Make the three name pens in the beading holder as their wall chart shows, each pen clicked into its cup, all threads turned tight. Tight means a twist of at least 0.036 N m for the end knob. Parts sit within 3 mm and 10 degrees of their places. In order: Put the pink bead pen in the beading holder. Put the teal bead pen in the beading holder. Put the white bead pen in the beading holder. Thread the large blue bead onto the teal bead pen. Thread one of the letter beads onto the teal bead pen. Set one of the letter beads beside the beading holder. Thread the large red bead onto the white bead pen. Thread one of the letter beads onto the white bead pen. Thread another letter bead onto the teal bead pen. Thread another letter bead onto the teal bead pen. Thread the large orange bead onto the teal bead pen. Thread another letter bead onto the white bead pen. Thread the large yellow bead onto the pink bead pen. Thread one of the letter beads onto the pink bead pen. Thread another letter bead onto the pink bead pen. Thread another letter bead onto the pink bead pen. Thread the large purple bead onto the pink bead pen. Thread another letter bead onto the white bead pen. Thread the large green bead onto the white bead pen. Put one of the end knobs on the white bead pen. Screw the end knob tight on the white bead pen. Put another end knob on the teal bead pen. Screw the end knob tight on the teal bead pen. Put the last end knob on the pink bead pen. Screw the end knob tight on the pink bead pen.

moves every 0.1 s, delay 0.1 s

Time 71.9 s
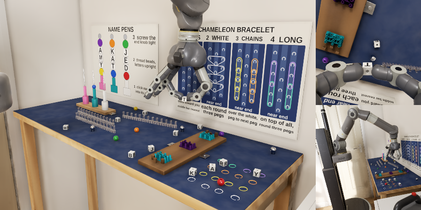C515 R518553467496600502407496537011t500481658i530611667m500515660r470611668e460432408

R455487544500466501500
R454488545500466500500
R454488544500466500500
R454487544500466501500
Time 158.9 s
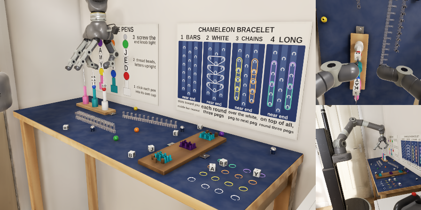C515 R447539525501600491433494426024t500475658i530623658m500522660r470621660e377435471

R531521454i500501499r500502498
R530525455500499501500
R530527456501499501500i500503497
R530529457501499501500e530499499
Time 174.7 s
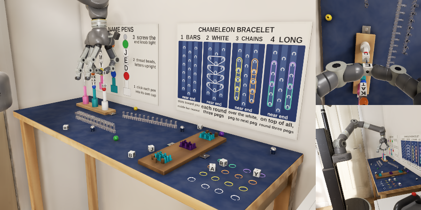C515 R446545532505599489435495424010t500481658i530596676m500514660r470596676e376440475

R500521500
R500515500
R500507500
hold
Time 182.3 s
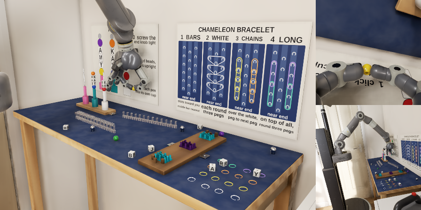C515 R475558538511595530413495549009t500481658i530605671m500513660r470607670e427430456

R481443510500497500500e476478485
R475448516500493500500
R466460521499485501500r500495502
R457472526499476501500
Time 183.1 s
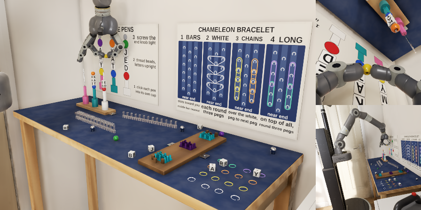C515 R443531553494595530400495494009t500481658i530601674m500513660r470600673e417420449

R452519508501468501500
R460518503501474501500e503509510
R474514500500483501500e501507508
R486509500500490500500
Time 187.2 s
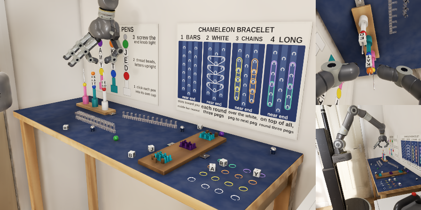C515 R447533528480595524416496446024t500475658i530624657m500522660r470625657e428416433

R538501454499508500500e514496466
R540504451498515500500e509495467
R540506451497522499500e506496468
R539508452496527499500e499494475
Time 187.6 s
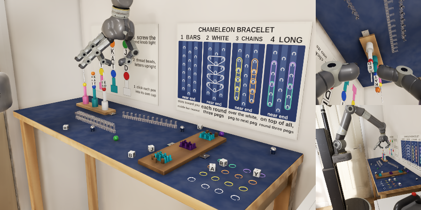C515 R464534509483595525409495458024t500475658i530624657m500522660r470625657e434415419

R538510452496530500500
R538512453496531500500
R539514453496532500500
R539514453496532500500
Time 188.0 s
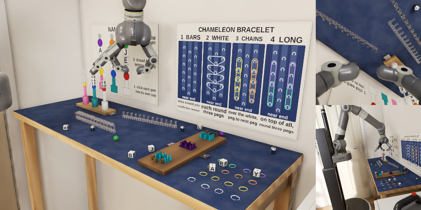C515 R481538488495597525400494501024t500475658i530625657m500522660r470625657e433412410

R538515453496531501500
R538517453496531501500
R539518454496532501500
R539518454496532502500
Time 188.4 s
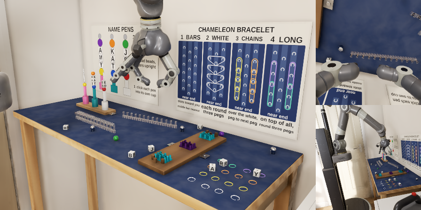C515 R499545467504598520413494549024t500475658i530625657m500522660r470625657e436413408

R538519454496531502500
R538520455497531502500
R538521455498531503500
R539522455498531503500
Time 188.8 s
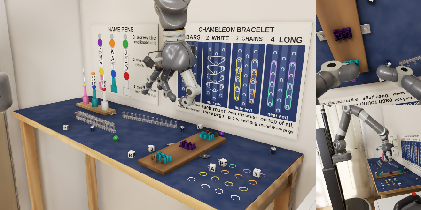C515 R517554447508599512447494584024t500475658i530625657m500522660r470625657e444419409

R539522455498531503500
R539523456499531503500
R539523457499531502500
R539524457499531503500
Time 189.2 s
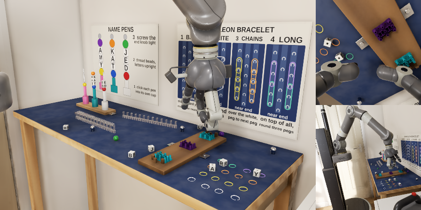C515 R535563427506600506493494600024t500475658i530625657m500522660r470625657e457429408

R539524458500531503500
R536523462501528502500
R531520468501524501500
R522514479501517500500
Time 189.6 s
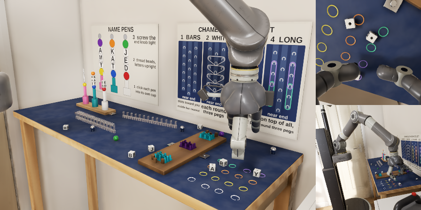C515 R552574408503600504539495592024t500475658i530625657m500522660r470625657e471446406

R513509488500509500500
R505504495500504500500
R501501499
hold
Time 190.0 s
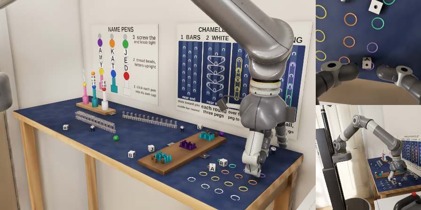C515 R558579402502600504555495583024t500475658i530625657m500522660r470625657e475454404

hold
hold
R500507500500500499500t500504500m500496500
R500513500t500505500m500495500
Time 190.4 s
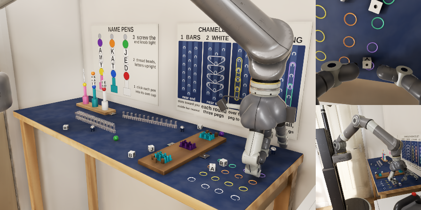C515 R558579402503600504555495583024t500475658i530625657m500522660r470625657e475454404

R500512500t500505500m500495500
R500506500t500504500m500495500
Rt500503500m500495500
R500501500t500503500m500495500
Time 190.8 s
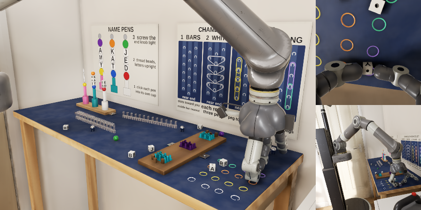C515 R559583402503600504555495583014t500480658i530625657m500517660r470625657e476456404

R500501500t500499499m500499499
Rt500501498i500496503m500497497r500498502
Ri500493506m500496497r500494506
R500499500t500503498i500492506m500495498r500492507
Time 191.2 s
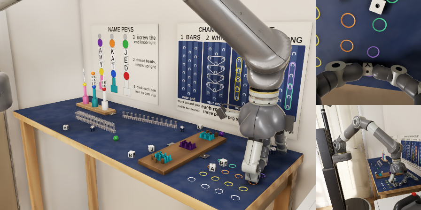C515 R559583402503600504555495583012t500480658i530624658m500515660r470624657e477456404

R499496500t500503499i500492506m500496499r500492506
R498492502500499500500i500492506r500492506
R493483508500494500500i500492505r500493505
R487475516500489500500i500492505m500496498r500492505
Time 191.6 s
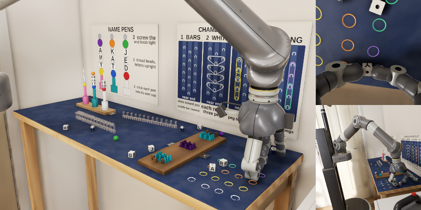C515 R558582402503600504555495583010t500481657i530614665m500514660r470614665e476455404

R478468526500483500500i500492505
R471466534500478500500i500494504r500494503e476465512
R466468539500476501500i500494504r500494503
R463472543500476501500i500495503r500494503
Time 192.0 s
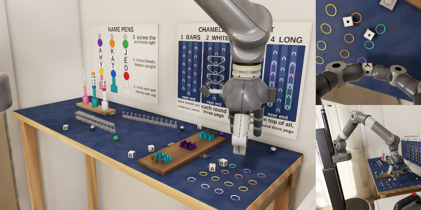C515 R549569412503600505532494594010t500481657i530605671m500514660r470606670e467441407

R462476544500475501500
R461478546500475501500
R460480546500475501500
R460482546500475501500
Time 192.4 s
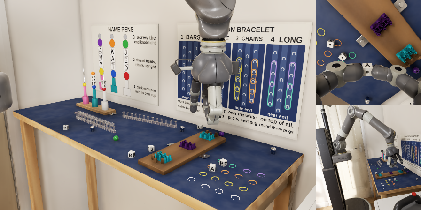C515 R532558432501600506495494600010t500481657i530600674m500514660r470601673e455428411

R460484547500475501500
R460485547500475501500
R460487548500474501500
R459488547500474501500
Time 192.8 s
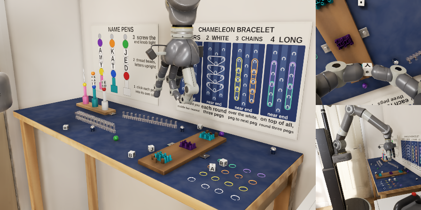C515 R514550452499600505458495590010t500481657i530600674m500514660r470601673e444420415

R459488547500475501500
R460488548500476501500
R459490548500475501500
R459491547500475500500
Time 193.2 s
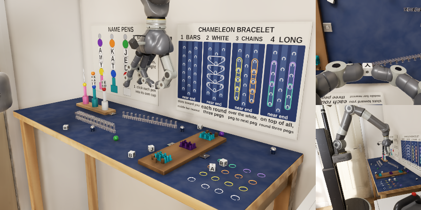C515 R495545472497600504426495567010t500481657i530600674m500514660r470601673e437416420

R459492547500476500500
R459492548500475501500
R460493548500475501500
R460494547500475500500
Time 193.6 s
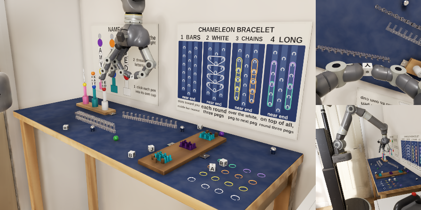C515 R477541493495600502406495534010t500481657i530600674m500514660r470601673e432416426

R459494547501475500500
R458495548501476501500
R459496548500476501500
R459497548500475500500
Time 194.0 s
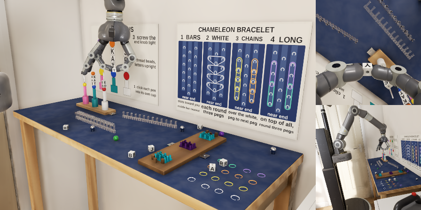C515 R458538514494600500400495496010t500481657i530600674m500514660r470601673e431419435

R459497548501475500500
R459498548501475500500
R460500547501476500500
R460503546501476500500
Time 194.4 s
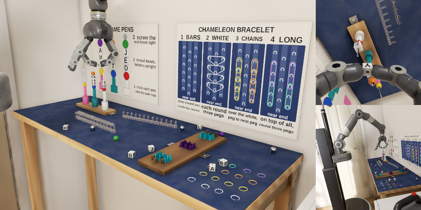C515 R439537535495600498409494458010t500481657i530600674m500514660r470601673e429426449

R464505541501478500500
R471506533500483500500
R482505521501489500500
R490504511501494500500
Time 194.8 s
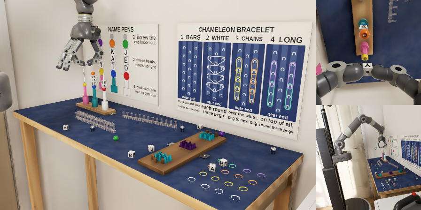C515 R423539553495600496428494431010t500481657i530600674m500514660r470601673e426436463

R496502504501497500500
hold
hold
hold
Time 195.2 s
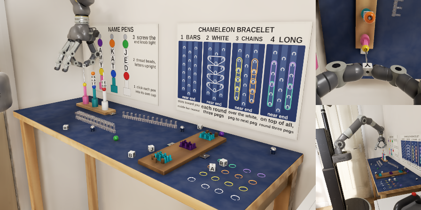C515 R421540556496600496432494427010t500481657i530600674m500514660r470601673e425438465

hold
hold
R500500500499501499500t500503499i500499500m500494497r500498501
R500501499499502498500i500497501r500497502
R500503499i500497502r500496502
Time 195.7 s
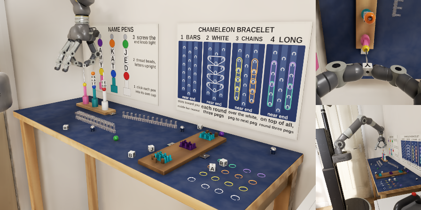C515 R421540556496600496431495427010t500481657i530600674m500514660r470600673e424438466

R500505500i500497502r500496502
R501510500
R500517500
R500526500
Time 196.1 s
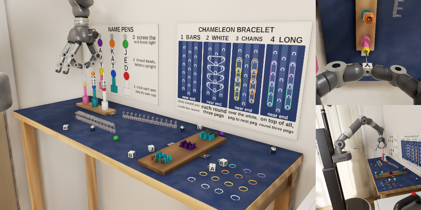C515 R421543556498600496431495428010t500481657i530596676m500514659r470596676e424439466

R500530500
R500526500
R500518499
R500509499
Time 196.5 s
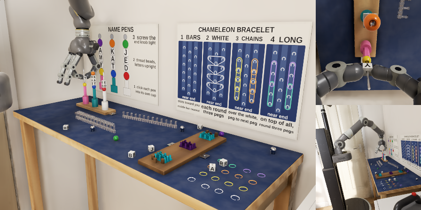C515 R421555556497600495431495428010t500481657i530596676m500514659r470596676e426444469

R500503500500500500500
hold
hold
R500500500t500502499i500499500m500496498r500499500
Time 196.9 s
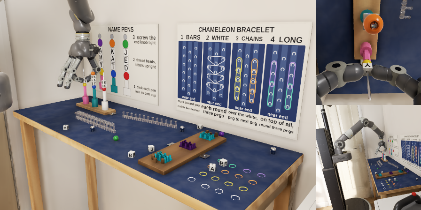C515 R421557556497600495431495428010t500481657i530596676m500514659r470596676e426445470

Rt500501500m500498500
Rt500499500i500501500m500501500r500501500
R500499500t500498500i500501500m500502500r500501500
R500493499t500496499m500503499
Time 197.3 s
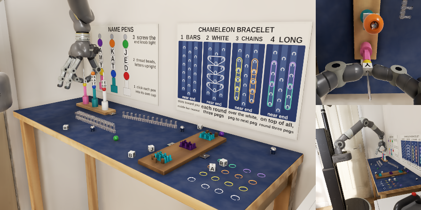C515 R421557556498600495431495428012t500480658i530596676m500515660r470596676e426445470

R501484498500502500500t500495500m500504499
R502472495500507500500t500495500i500514492m500506500r500514492
R502462489500511500500t500498501i500520487r500519489
R503461478500516500500i500520487r500519488
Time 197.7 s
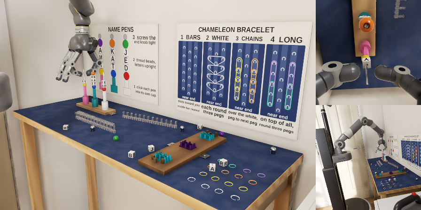C515 R421548554497600496426495433021t500476657i530603673m500520659r470602673e425441467

R504467466500519501500i500516489r500515489
R504484455500520501500i500510492r500511491
R504501449499521500500i500506495r500508494
R502516447499521500500i500503497
